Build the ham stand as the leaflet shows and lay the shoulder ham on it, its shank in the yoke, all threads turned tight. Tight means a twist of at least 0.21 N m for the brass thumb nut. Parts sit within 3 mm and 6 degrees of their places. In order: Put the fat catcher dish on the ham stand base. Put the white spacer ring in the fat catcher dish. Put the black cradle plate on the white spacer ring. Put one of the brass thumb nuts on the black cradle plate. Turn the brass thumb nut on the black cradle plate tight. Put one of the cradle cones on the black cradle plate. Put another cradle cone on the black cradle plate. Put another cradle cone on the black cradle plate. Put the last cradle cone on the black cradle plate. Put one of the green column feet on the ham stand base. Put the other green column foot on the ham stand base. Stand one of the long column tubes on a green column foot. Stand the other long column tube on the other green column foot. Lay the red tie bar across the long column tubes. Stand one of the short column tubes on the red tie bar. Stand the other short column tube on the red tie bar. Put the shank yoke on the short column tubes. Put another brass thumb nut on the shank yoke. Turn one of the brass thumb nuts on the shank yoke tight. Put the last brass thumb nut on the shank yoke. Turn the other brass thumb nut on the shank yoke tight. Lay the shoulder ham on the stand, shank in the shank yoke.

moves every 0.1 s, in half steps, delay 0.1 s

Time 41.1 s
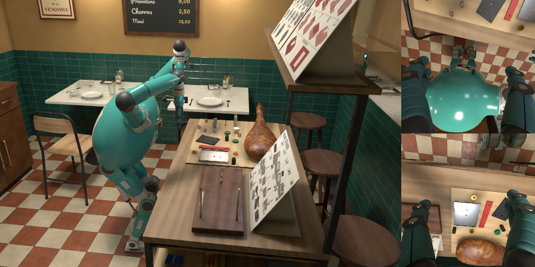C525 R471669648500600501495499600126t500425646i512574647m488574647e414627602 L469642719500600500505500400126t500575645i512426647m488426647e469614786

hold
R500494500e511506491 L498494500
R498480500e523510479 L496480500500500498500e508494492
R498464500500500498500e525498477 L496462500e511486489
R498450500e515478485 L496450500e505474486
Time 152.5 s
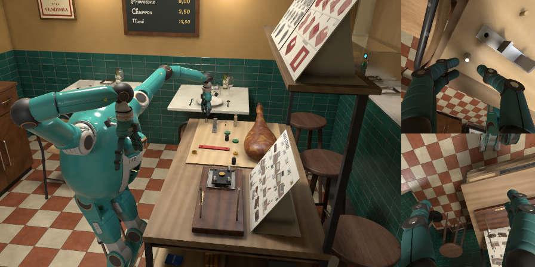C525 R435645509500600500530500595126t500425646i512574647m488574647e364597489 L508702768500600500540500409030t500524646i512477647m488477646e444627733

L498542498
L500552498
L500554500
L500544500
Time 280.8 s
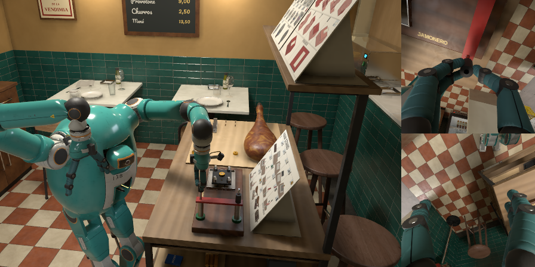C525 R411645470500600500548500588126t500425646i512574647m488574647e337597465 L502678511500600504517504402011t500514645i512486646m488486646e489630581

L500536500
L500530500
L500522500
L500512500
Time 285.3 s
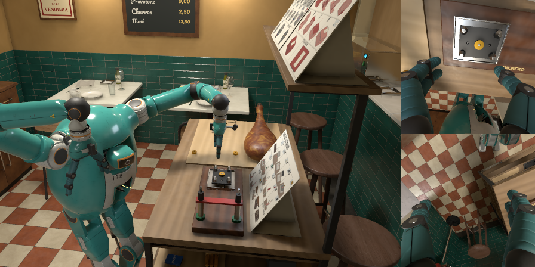C525 R411645471500600500548500588126t500425646i512574647m488574647e337597465 L522680594500600501496501400091t500555645i512446647m488446646e491629660

L515524559502504500500
L508514529
hold
L500500500500500500500
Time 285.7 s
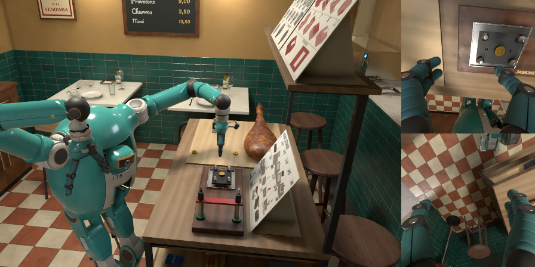C525 R411646470500600500548500588126t500425646i512574647m488574647e337597465 L524683602500600502494502400091t500555645i512446647m488446646e488629665

hold
hold
B499504505
B497511513
B494519522
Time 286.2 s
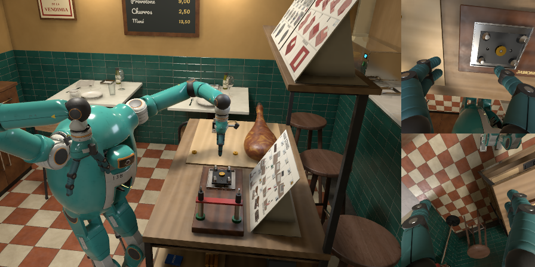C525 R413646472500600501547499589126t500425646i512574647m488574647e339597466 L523683605500600502496502400091t500555645i512446647m488446646e487629669

B491526529
B490530534
B490531536
B490530535
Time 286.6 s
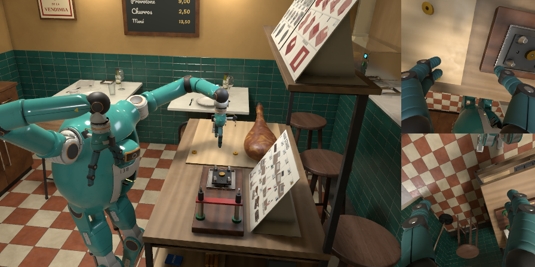C525 R425645489500600500538500593126t500425646i512574647m488574647e352597475 L522683632500600502506502400091t500555645i512446647m488446646e480629691

B491528531
B493523526
B495515518
B497507509
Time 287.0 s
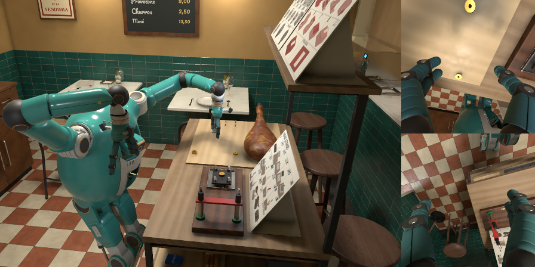C525 R434645503500600500530500595126t500425646i512574647m488574647e362597483 L520683654500600502513502401091t500555645i512446647m488446646e473629708

hold
hold
hold
hold
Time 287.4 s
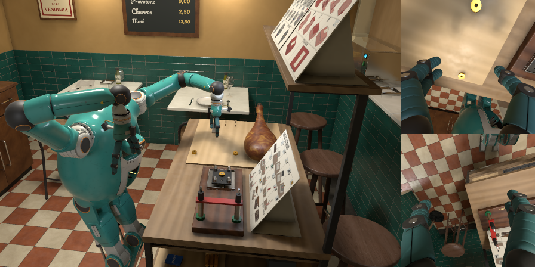C525 R434646503500600500530500595126t500425646i512574647m488574647e363597483 L519683653500600502514502401091t500555645i512446647m488446646e472629709

hold
hold
hold
L501496526500502500500
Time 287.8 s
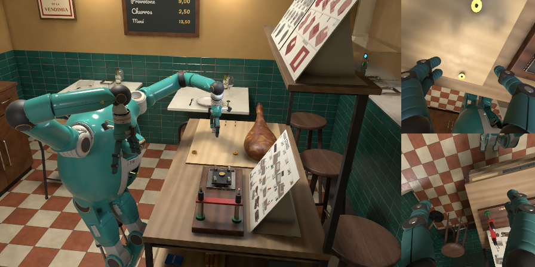C525 R434645503500600500530500595126t500425646i512574647m488574647e363597483 L519683654500600502514502401091t500555645i512446647m488446646e472629709

L503492556500504500500
L505494590498506500500
L506498612498508500500
L505500626500508500500
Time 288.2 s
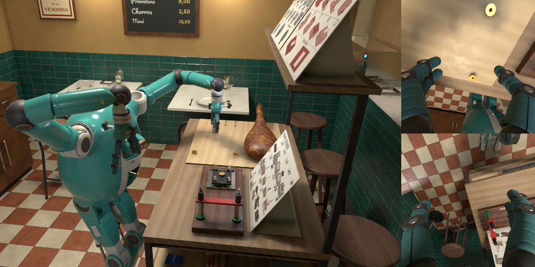C525 R434645503500600500530500595126t500425646i512574647m488574647e363597483 L520682671500600501509501400091t500555645i512446647m488446646e463628717

L505504628500508500500
L505510628500510500500
L505514630500510498500
L505518630500510498500
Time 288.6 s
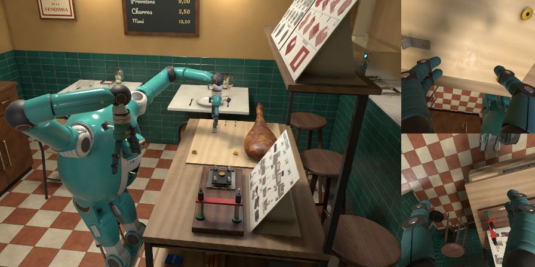C525 R434645503500600500530500595126t500425646i512574647m488574647e363597483 L520684699500600501503501400091t500555645i512446647m488446646e451625724

L505520628500508500500
L507526627500508500500
L507528625500510500500
L505532622500510498500
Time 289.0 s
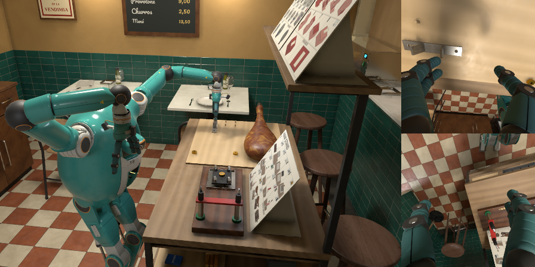C525 R434645503500600500530500595126t500425646i512574647m488574647e363597483 L521689727499600500496500400091t500555645i512446647m488446646e448626726

L504534610500508498500
L503530586502506498500
L503522558502504500500
L500512530
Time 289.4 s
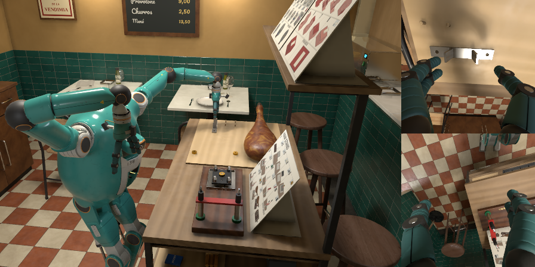C525 R434645503500600500530500595126t500425646i512574647m488574647e363597483 L522695746500600500491500400091t500555645i512446647m488446646e451629725

hold
L500500500
hold
L502504498
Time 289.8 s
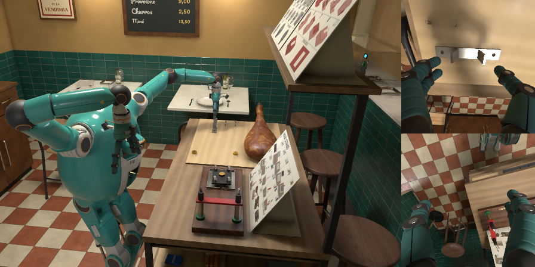C525 R434645503500600500530500595126t500425646i512574647m488574647e363597483 L522695747500600500491500400091t500555645i512446647m488446646e452630725

L500520498
L500538500
L500548500
L500550500e508506496
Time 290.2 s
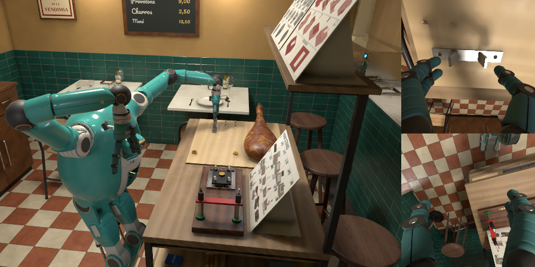C525 R434645503500600500530500595126t500425646i512574647m488574647e363597483 L522702747500600500491500400091t500555645i512446647m488446646e452632725

L500540498
L500526498
L498514502
hold
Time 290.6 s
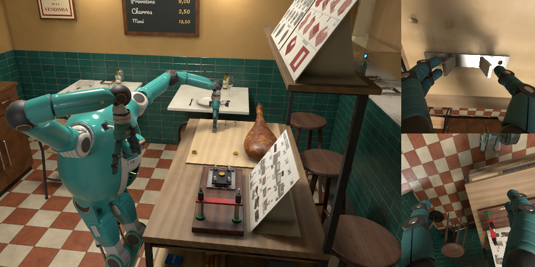C525 R434645503500600500530500595126t500425646i512574647m488574647e363597483 L522708747500600500491500400091t500555645i512446647m488446646e454632725

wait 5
L502498500
hold
hold
hold
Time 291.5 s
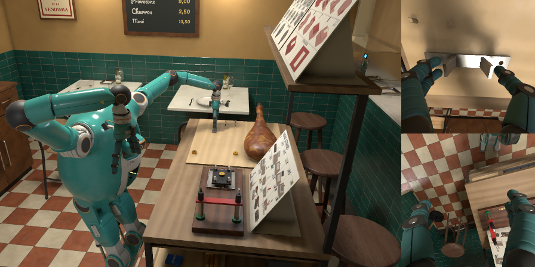C525 R434645503500600500530500595126t500425646i512574647m488574647e363597483 L522708747500600500491500400091t500555645i512446647m488446646e454632724

Lt500493500i500504500m500506500
hold
Li500504500m500506500
Lt500499500i500505500m500506500
Lm500505500
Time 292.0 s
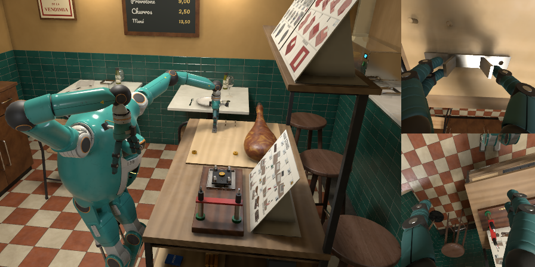C525 R434645503500600500530500595126t500425646i512574647m488574647e363597483 L522708747500600500491500400079t500548645i512451647m488453646e454632724

Lt500499500i500505500m500505500
Lt500497500i500505500m500501500
Lt500496500i500505500
Lt500501500i500505500
Lt500498500i500502500m500504500
Lt500492500i500506500m500508500
Lt500486499i500510499m500511499
L500492498m500511499
L500474500t500486499i500512499m500513499
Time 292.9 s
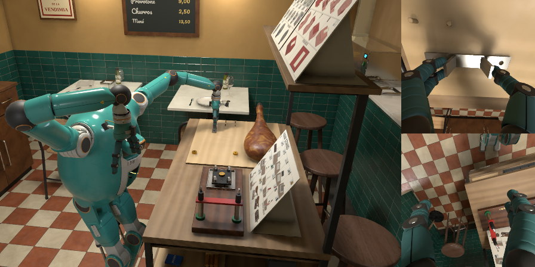C525 R434645503500600500530500595126t500425646i512574647m488574647e363597483 L522708747500600500491500400072t500546645i512456647m488456646e454632724

L501454488500504498500
L502440464500510498500
L502436432500516500500
L505440404500522500500
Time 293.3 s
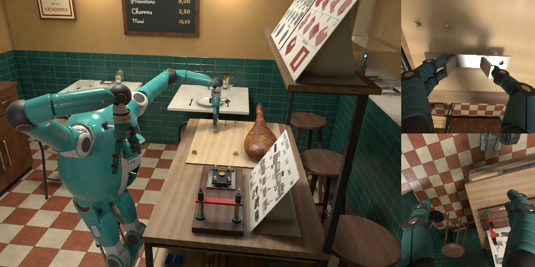C525 R434645503500600500530500595126t500425646i512574647m488574647e363597483 L522699742500600500486500401072t500546645i512457647m488457646e450628725

L506448388500526502500
L506454384500528502500
L506458382498530500500
L506462382498530500500
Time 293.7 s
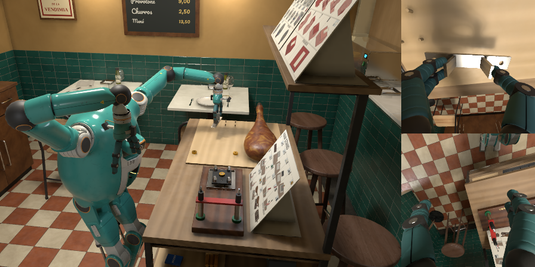C525 R434645503500600500530500595126t500425646i512574647m488574647e363597483 L524688718500600501467501406072t500546645i512457647m488457646e451626724

L507466380498530500500
L507470378500530502500
L507474380500528502500
L506480386500528500500e548504469
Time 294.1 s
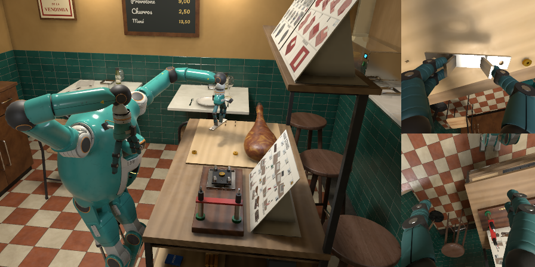C525 R434645503500600500530500595126t500425646i512574647m488574647e363597483 L526682692500600501447501415072t500546645i512457647m488457646e459628720

L505486402498524500500e542498468
L504492428498518500500e533502474
L500498458500510500500
L499498484500504500500
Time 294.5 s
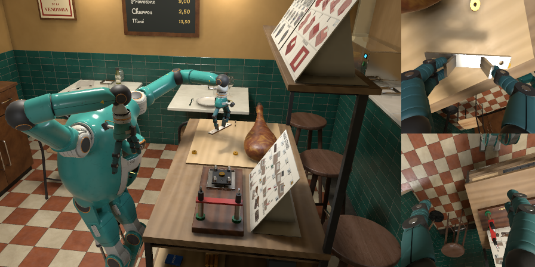C525 R434645503500600500530500595126t500425646i512574647m488574647e363597483 L527680674500600500434500425072t500546645i512457647m488457646e466628714

hold
L500498500
hold
L500498500
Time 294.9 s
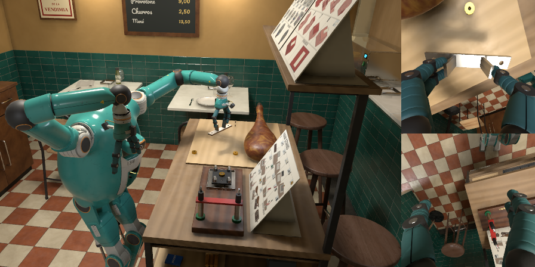C525 R434645503500600500530500595126t500425646i512574647m488574647e363597483 L527680673500600500434500425072t500546645i512457647m488457646e466628714

hold
B500499499
B501497497
B502495494
B503493492
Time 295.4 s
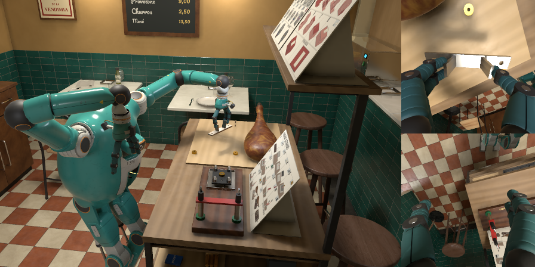C525 R433645502500600500531500595126t500425646i512574647m488574647e362597483 L527680671500600500433500426072t500546645i512457647m488457646e467628713

B503492491
B503491490
B503491489
B503491489
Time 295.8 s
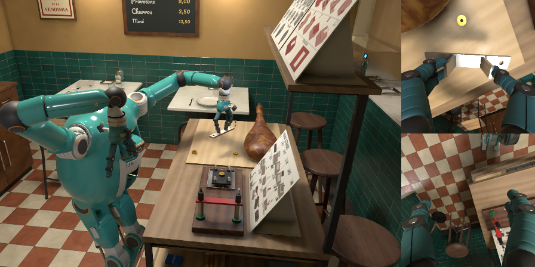C525 R430645496500600500534500594126t500425646i512574647m488574647e358597479 L530680662500600500431500428072t500546645i512457647m488457646e471628706

B503491490
B503492491
B502494492
B502495494
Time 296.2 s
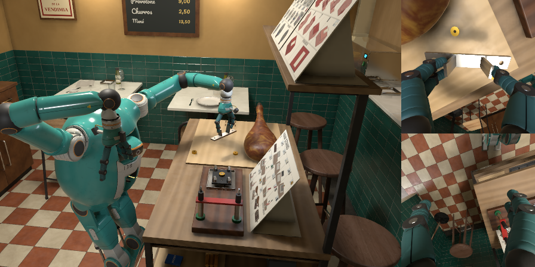C525 R428646491500600500536500593126t500425646i512574647m488574647e355597477 L531680654500600500429500430072t500546645i512457647m488457646e474628700

B501497496
hold
hold
B500499500
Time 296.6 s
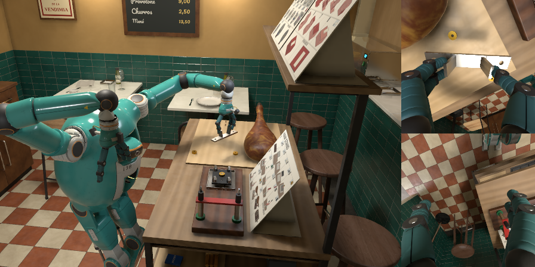C525 R427645490500600500537500593126t500425646i512574647m488574647e354597476 L532680653500600500428500430072t500546645i512457647m488457646e474628699

hold
B501499499
B501498498
B501498497
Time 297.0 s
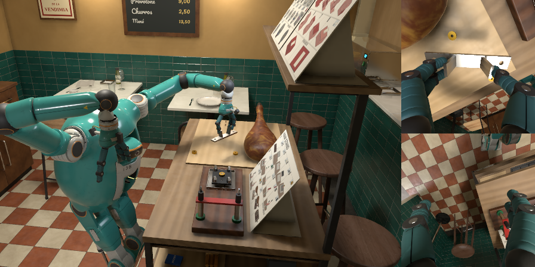C525 R426645490500600500537500593126t500425646i512574647m488574647e354597476 L532680652500600500428500431072t500546645i512457647m488457646e475628698

B501498497
B501498497
B501497497
B501496496
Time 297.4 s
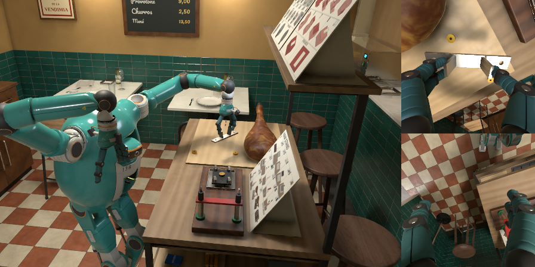C525 R426645488500600500538500592126t500425646i512574647m488574647e353597475 L532680649500600500427500431072t500546645i512457647m488457646e476628696

B501496496
B501496496
B501496496
B501496495
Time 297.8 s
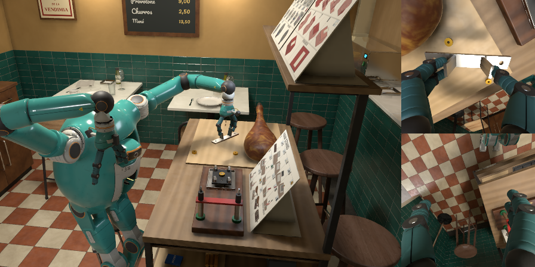C525 R424645486500600500539500592126t500425646i512574647m488574647e351597473 L533680646500600500427500432072t500546645i512457647m488457646e477628693

B502496495
B502496494
B502496494
B502495494
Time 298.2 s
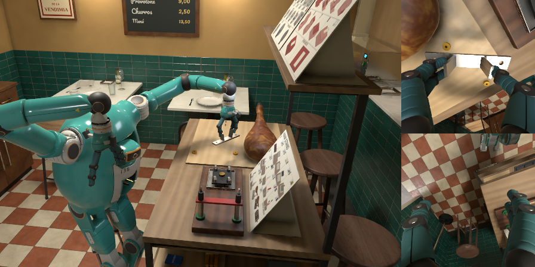C525 R422646483500600500541500591126t500425646i512574647m488574647e349597472 L534680641500600500425500433072t500546645i512457647m488457646e479628690

B502495495
B501495494
B501495494
B502495494
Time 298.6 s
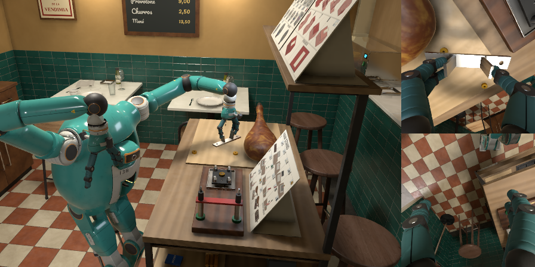C525 R420645481500600500542500591126t500425646i512574647m488574647e347597471 L534680636500600500424500435072t500546645i512457647m488457646e480628686

B502495494
B502494494
B502494494
B502495494
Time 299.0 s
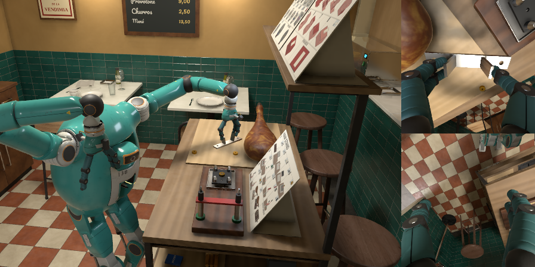C525 R418645477500600500544500590126t500425646i512574647m488574647e344597469 L535680631500600500423500436072t500546645i512457647m488457646e482628681

B502495494
B502495494
B501495494
B501496495
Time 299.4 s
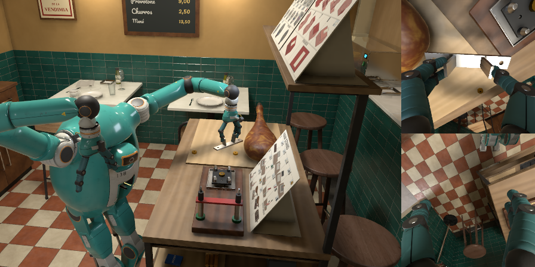C525 R416646475500600500546500589126t500425646i512574647m488574647e342597467 L536680626500600500422500437072t500546645i512457647m488457646e483628677

B502496495
B502496495
B501496495
B501496495
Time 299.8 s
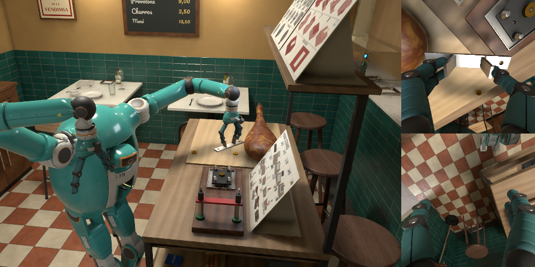C525 R414646472500600500547500588126t500425646i512574647m488574647e340597466 L536680622500600500421500439072t500546645i512457647m488457646e484628674

B501496496
B501496496
B501497496
B502497497
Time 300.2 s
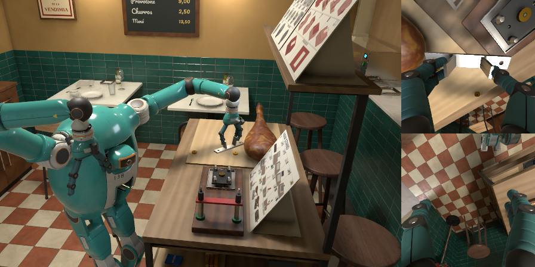C525 R412645470500600500548500588126t500425646i512574647m488574647e338597465 L536680619500600500420500440072t500546645i512457647m488457646e485628671

B501497497
hold
B501498498
B501498498
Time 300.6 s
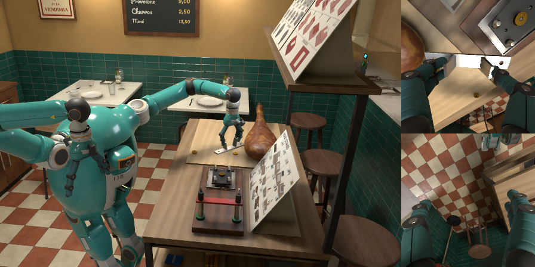C525 R411645469500600500549500587126t500425646i512574647m488574647e337597464 L536680617500600500420500440072t500546645i512457647m488457646e486628670

hold
B500500499
hold
B501499498
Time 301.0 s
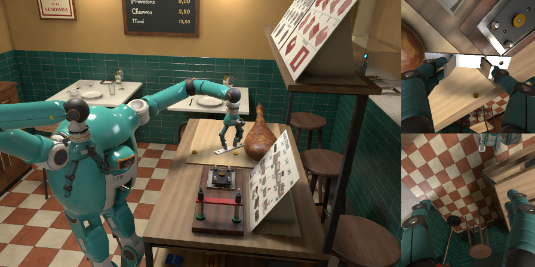C525 R411645469500600500549500587126t500425646i512574647m488574647e337597464 L537680616500600500420500440072t500546645i512457647m488457646e486628669

B502494493
B505486484
B507478476
B508476473
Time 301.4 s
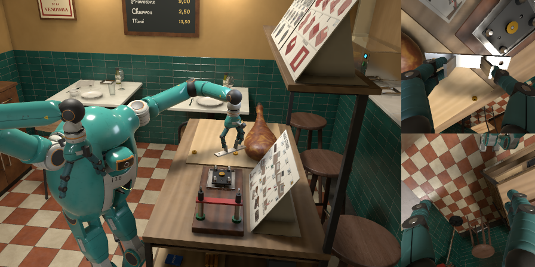C525 R406645463500600500553500585126t500425646i512574647m488574647e331596461 L537680604500600500417500444072t500546645i512457647m488457646e489628659

B507480477
B504488486
hold
hold
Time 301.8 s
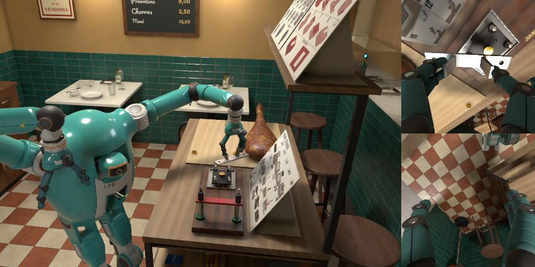C525 R399646455500600501557499582126t500425646i512574647m488574647e325597457 L537680590500600501415500448072t500546645i512457647m488457646e491628648

hold
hold
hold
hold
